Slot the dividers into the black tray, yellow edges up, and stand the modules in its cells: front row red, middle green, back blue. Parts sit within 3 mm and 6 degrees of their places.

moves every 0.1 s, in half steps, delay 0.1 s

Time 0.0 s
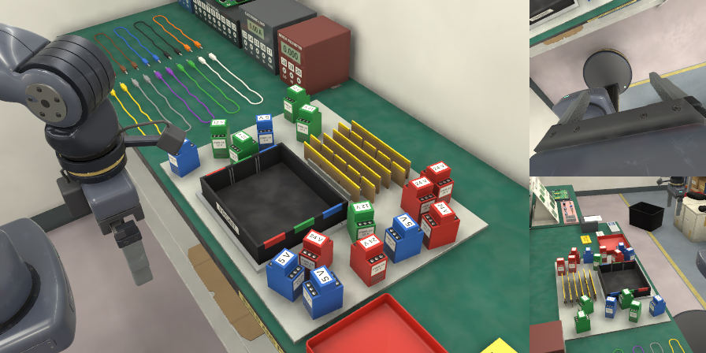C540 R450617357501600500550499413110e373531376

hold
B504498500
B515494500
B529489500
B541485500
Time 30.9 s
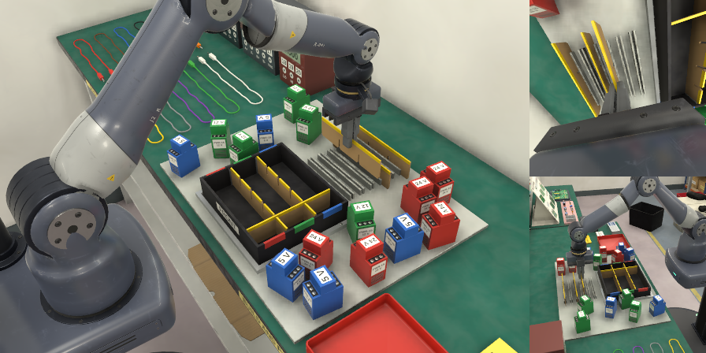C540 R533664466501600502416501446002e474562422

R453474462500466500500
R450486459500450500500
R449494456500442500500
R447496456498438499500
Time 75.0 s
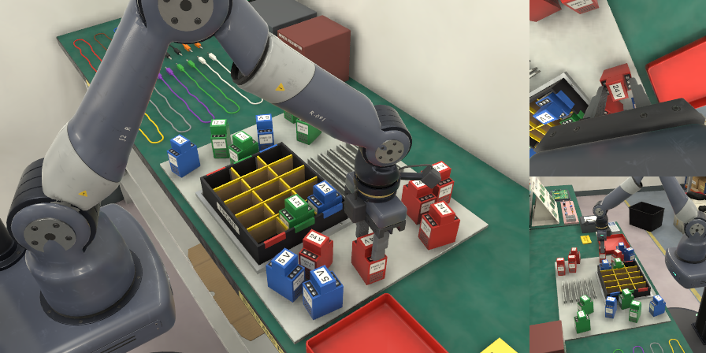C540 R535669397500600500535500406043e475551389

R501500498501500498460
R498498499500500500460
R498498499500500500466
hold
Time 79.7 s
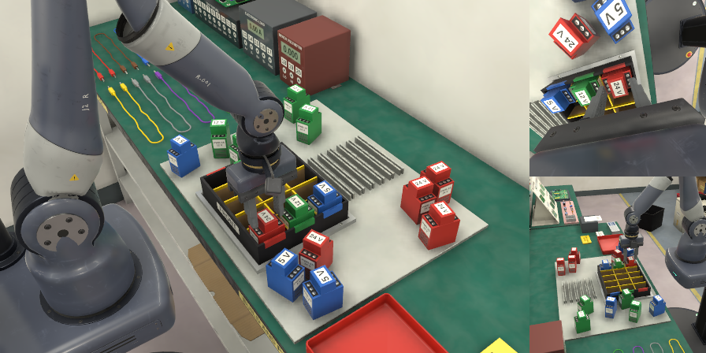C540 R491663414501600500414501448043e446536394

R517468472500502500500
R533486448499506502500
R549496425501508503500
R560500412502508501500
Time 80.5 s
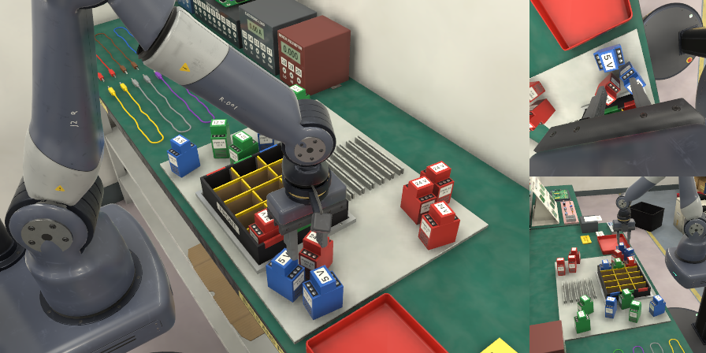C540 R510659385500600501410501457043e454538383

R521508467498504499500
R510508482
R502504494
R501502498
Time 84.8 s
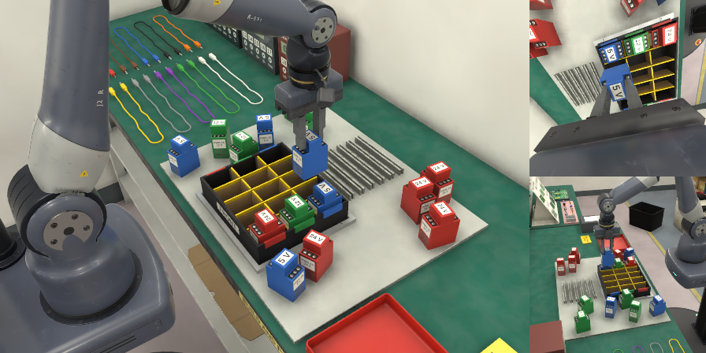C540 R512645441500600501414501448027e452540403

hold
hold
hold
R501510498
R501524498
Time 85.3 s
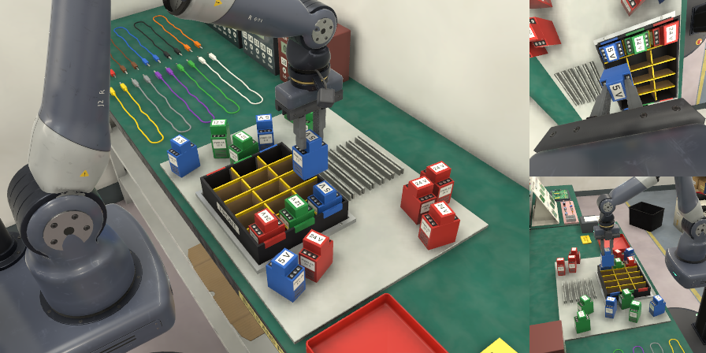C540 R512646441500600501414501448027e453540403

R499542497
R499560497
R501568498
R500564500
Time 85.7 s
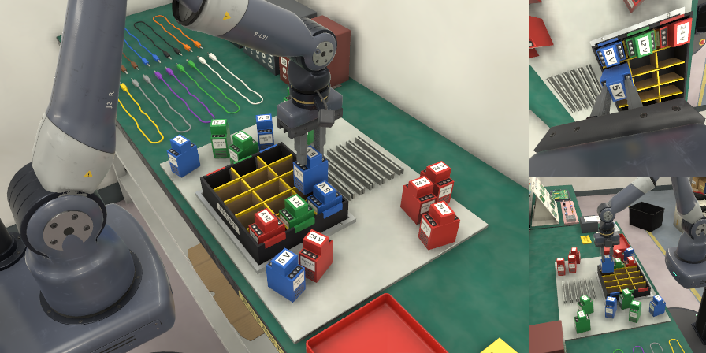C540 R512656441500600501414501448027e456542405

R498550499
R499536497
R499524497
R499514497500500500516
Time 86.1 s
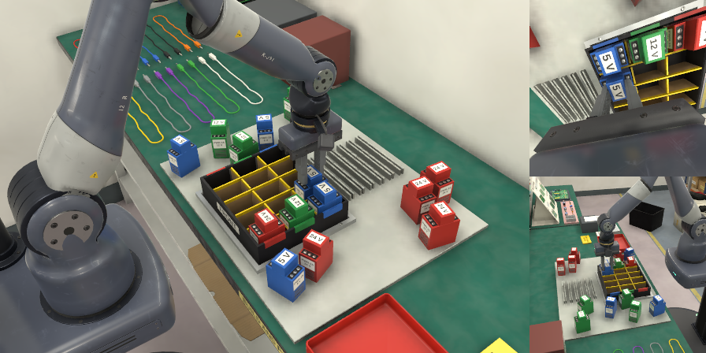C540 R512667441500600501414501448027e462547409

R498506499
hold
hold
hold
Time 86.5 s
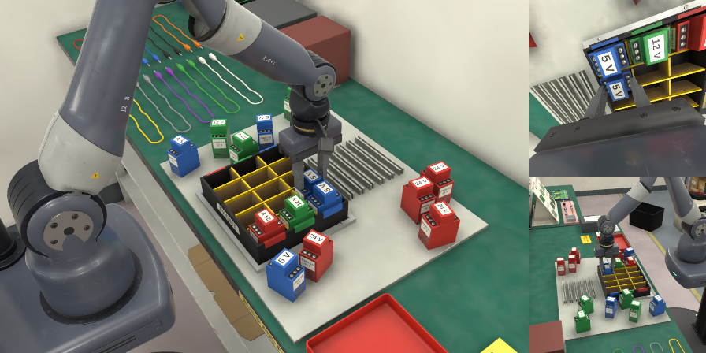C540 R512668441500600501414501448043e464548410

hold
R499484497
R499466497
R499444502500498500500
R501432511500494500500
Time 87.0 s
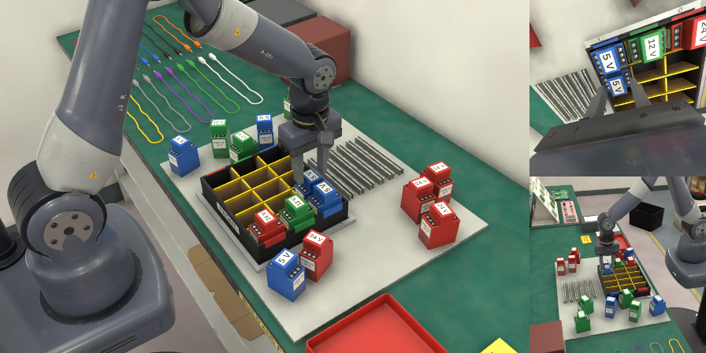C540 R512661441500600501415501448043e460545408

R502446545500490500500
R503470583500488500500
R503490608500484500500
R505496617500480500500
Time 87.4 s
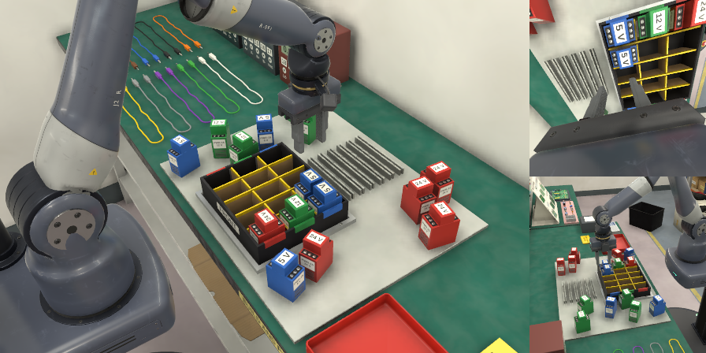C540 R513653457500600501420501440043e459546414

R505500621500476500500
R505502623501474498500
R504506621501476498500
R503512616502478501500
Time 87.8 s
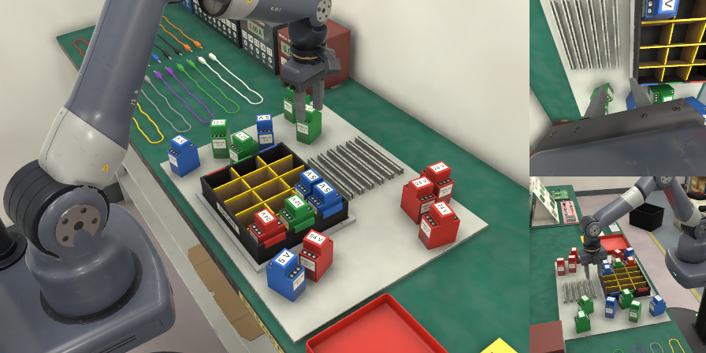C540 R514654481501600500431501428043e462554425

R502520591502482501500
R503524564503486499500
R501522536503490499500
R500518513
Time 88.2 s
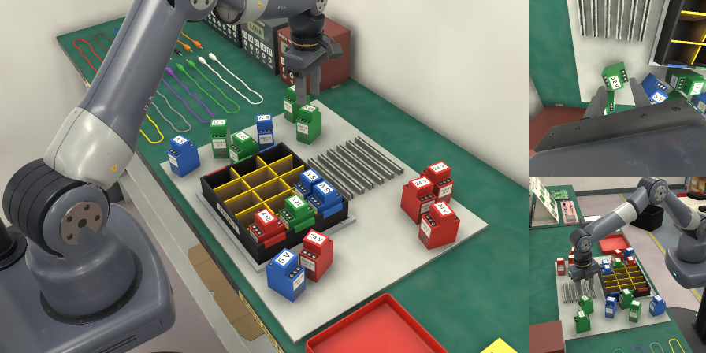C540 R515659500501600501441501419043e465568439

R500510500500498500500
hold
hold
hold
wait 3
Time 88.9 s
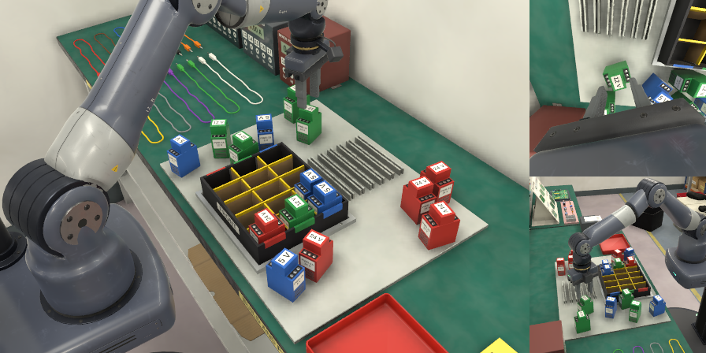C540 R515660501501600500442501419043e465569440

R499496497
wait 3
R499506497
R499518497
R499528497500498500500
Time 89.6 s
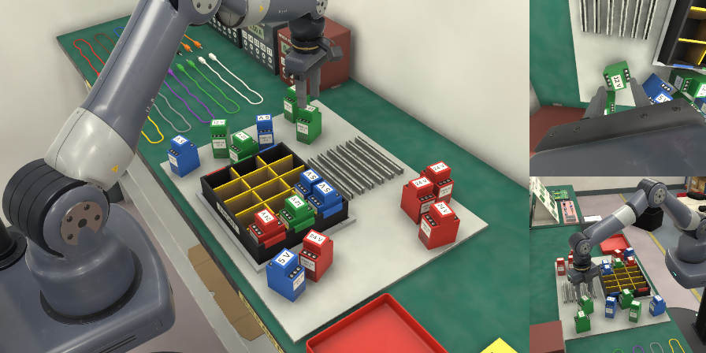C540 R515661501501600500442501419043e466570440

R499534496
R499528496
R499516497
R499506497
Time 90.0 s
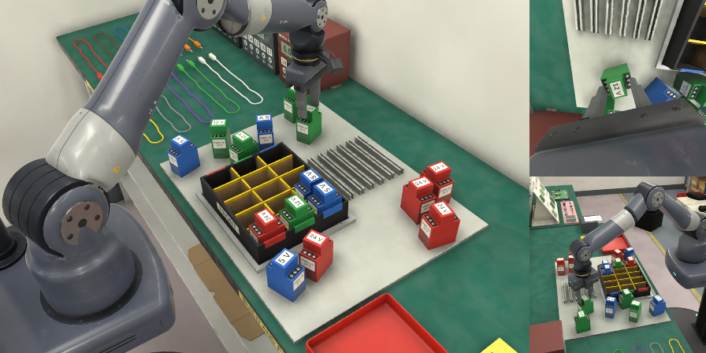C540 R515668500501600500443501418043e467572441

hold
hold
R499498497501500498460
R499498497500500500460
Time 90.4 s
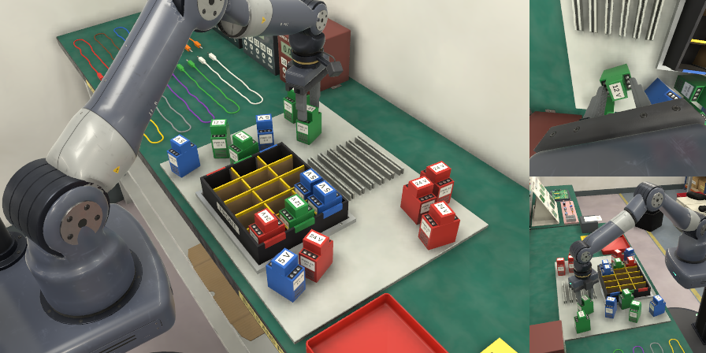C540 R515669500501600500443501418043e467573441

R499498497500500500460
R501498498500500500467
hold
hold
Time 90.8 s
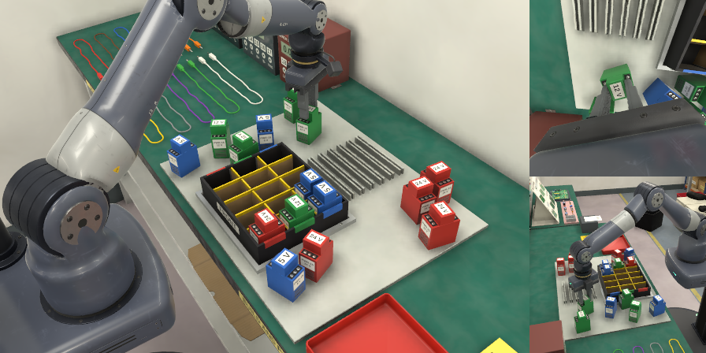C540 R515669501501600500443501418028e467573441

hold
hold
R499484497
R499464496
R497432495
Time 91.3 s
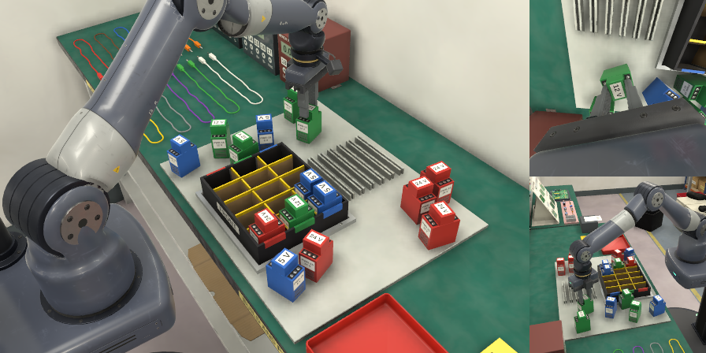C540 R515665500501600500443501418027e466571441

R496410486
R491402462
R484408432
R478432405502504501500
